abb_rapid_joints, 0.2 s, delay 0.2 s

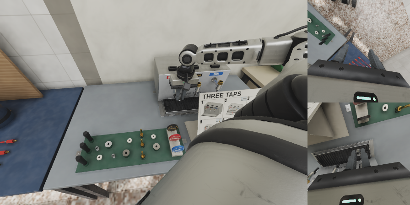R joints 102 91 -118 114 83 -75 59, 328 -423 934, 0 0 -100, 57 82 0, 14. L joints 118 79 -89 121 110 -110 46, 320 330 1159, 1 0 -100, 0 100 0, 61. Torso joints 471. Base. Head -42 47. Camera 99 -53 1343, 51 -45 -73, -66 -75 0
T_ROB_R: MoveAbsJ [101.7,90.5,-117.9,114.0,83.3,-75.3,58.9], vmax, fine, tool0;
T_ROB_R: g_MoveTo 14.4;
T_ROB_L: MoveAbsJ [117.5,78.5,-89.5,121.0,109.6,-110.0,45.9], vmax, fine, tool0;
T_ROB_L: g_MoveTo 60.9;
Set_torso [470.7];
Set_base [0.0,0.0,0.0];
Set_head [-41.6,47.1];

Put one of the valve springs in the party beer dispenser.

T_ROB_R: MoveAbsJ [109.8,101.2,-117.2,103.9,84.2,-83.6,38.5], vmax, fine, tool0;
T_ROB_R: g_MoveTo 0.3;
T_ROB_L: MoveAbsJ [117.6,78.4,-89.4,120.9,109.6,-110.2,45.9], vmax, fine, tool0;
Set_torso [469.6];
Set_head [-41.4,47.1];
